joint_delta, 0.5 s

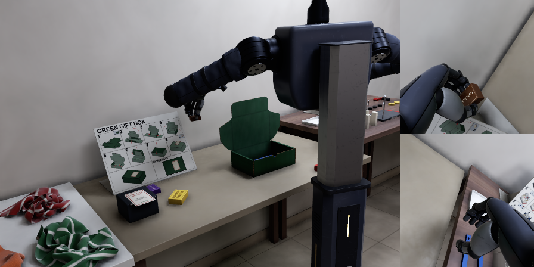R joints 54 69 -75 98 57 -39 28, 549 -363 183, 0 0 -100, 98 20 0, 40, tips 15 19 124, 21 74 125, 4 74 125, -12 75 121, -27 77 110. L joints 49 51 -55 97 31 -74 40, 604 335 235, -1 25 -97, -100 -6 -1, 30, tips 16 -24 124, 20 -69 125, 3 -69 125, -13 -68 121, -27 -65 109. Torso joints 830. Base. Camera -1103 656 658, 94 -19 -28, -21 -97 -7

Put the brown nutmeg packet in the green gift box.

R500500500500500500500499t500500500m500500500r500500500l500500500 L234682528784297570830486t500481495i500512497m500506498r501503500l500500500 B500500500
